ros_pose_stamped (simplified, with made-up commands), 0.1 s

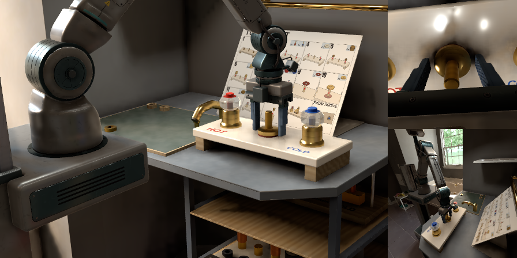R 532 -175 76, 1 1 -100, -2 -100 -1, 69. Base. Camera -557 -961 496, 69 66 -30, 68 -73 -4
pose: {position: {x: 0.5323, y: -0.1754, z: 0.0765}, orientation: {x: -1.000, y: 0.010, z: -0.007, w: 0.003}}
gripper: {position: 0.0693}
base: {forward: 0.0000, left: 0.0000, turn_left: 0.000}

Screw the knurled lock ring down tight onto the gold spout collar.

pose: {position: {x: 0.5320, y: -0.1748, z: 0.0974}, orientation: {x: -1.000, y: 0.010, z: -0.007, w: 0.003}}
